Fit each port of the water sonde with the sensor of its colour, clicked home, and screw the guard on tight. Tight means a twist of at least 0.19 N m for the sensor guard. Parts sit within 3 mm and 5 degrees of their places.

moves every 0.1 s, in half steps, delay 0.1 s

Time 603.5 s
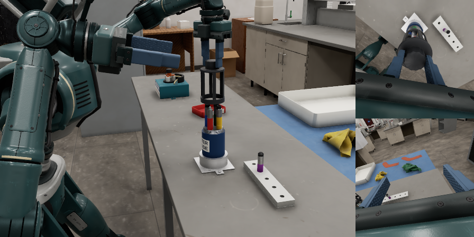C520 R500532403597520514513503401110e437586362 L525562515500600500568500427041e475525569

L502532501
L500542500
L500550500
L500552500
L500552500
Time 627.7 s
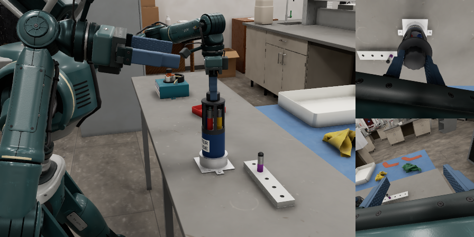C520 R500532403597520514513503401110e437586362 L525586515500600500503500600041e481546574

hold
hold
hold
hold
L500498500
L500490500
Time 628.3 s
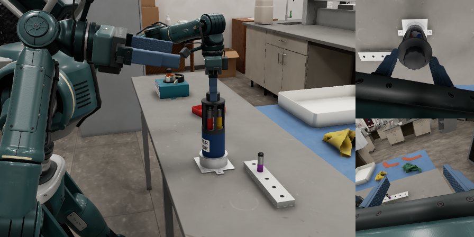C520 R500532403597520514513503401110e437586362 L525586515500600500505500600064e481546574

L497480500
L494464501e496476499
L488452503e489456502
L474446508e482450511
L459446512e475452524
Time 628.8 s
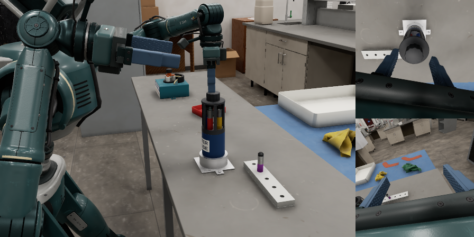C520 R501532403597520514513503401110e437586362 L524579516500600500505500600064e480541574

L449450514e471452528
L446456515e471460528
L457468510e478476523
L472480507e484482515
L486490505e490486507
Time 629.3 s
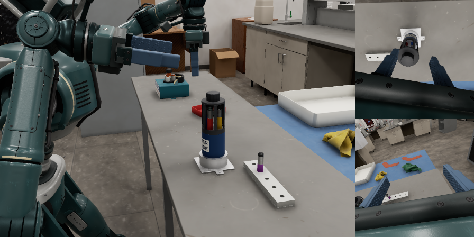C520 R500532403597520514513503401110e437586362 L511567519501600500505500600064e473531581

hold
hold
hold
hold
hold
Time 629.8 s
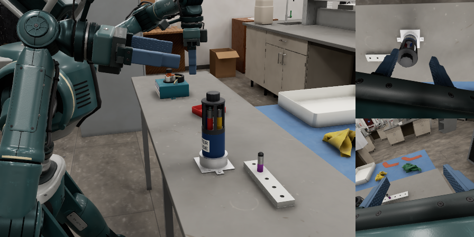C520 R500532403597520514513503401110e437586362 L510566519500600500505500600064e472529582

hold
hold
hold
hold
hold
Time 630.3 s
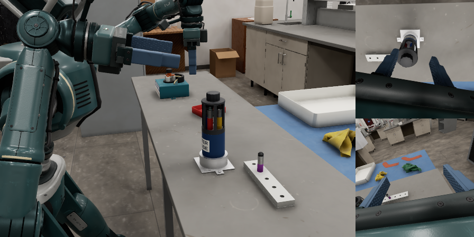C520 R500532403597520514513503401110e437586362 L510566519500600500505500600064e472529582

done
